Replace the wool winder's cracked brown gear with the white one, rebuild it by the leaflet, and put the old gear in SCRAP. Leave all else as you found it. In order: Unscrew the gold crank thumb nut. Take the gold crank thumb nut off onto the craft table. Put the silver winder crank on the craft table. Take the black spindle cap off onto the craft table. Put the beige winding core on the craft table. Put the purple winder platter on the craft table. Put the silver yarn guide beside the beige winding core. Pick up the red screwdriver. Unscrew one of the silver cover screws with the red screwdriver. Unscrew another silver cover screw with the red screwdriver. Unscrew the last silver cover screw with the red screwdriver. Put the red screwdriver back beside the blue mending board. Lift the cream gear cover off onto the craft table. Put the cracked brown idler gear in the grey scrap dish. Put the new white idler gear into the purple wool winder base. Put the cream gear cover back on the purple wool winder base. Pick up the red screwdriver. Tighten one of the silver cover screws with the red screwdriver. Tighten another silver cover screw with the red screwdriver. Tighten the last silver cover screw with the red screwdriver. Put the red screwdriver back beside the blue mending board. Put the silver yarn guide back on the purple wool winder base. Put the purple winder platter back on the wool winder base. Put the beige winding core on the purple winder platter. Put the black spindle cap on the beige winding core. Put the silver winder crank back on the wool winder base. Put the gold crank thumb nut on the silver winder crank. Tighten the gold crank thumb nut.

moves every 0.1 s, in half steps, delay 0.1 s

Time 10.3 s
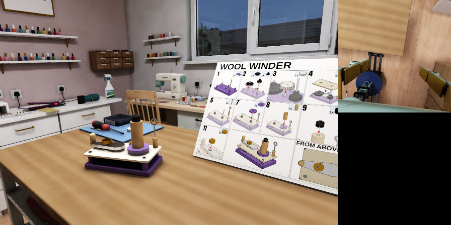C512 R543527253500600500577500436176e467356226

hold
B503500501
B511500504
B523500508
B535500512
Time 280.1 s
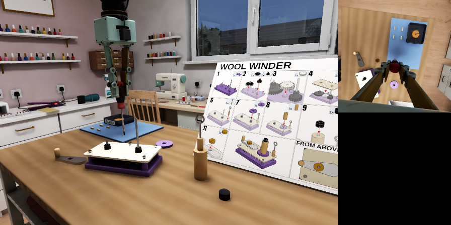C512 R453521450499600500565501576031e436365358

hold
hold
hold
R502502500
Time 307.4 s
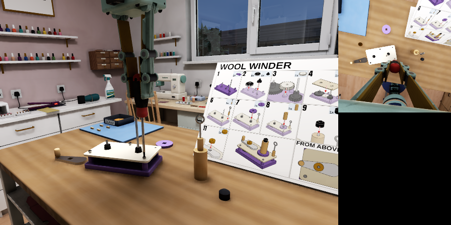C512 R482512375500600500576500435031e447336310

R502504498500584502500
R500504498500584500500
R500504498500584500500
R500504498500584500500
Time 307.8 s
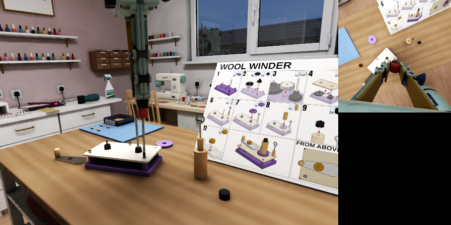C512 R483512375501600500525500403031e447336310

R502504496500584502500
R500504496500586502500
R500504498500586500500
R498504498500584500500
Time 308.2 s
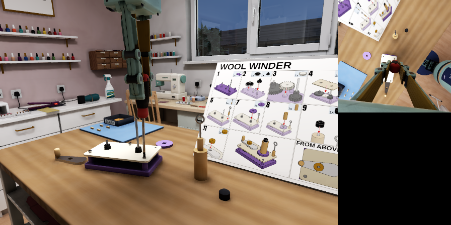C512 R483512375500600500464500407031e448336310

R498504498500584500500
R500504498500584502500
R498504498500584502500
R498504498500584500500
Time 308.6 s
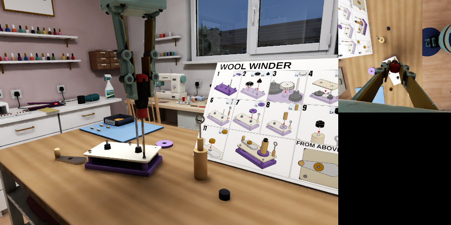C512 R482512374500600500417500444031e447336309

R498504498500584500500
R498504500500584500500
R498504500500584502500
R498504500500578500500
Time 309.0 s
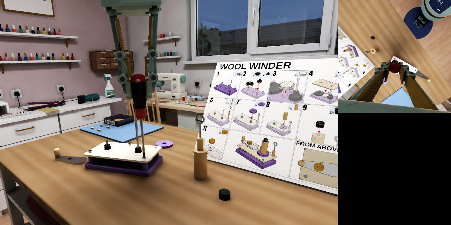C512 R482512374500600500400500501031e447335309

R498504500500550500500
R500504500500520502500
hold
hold
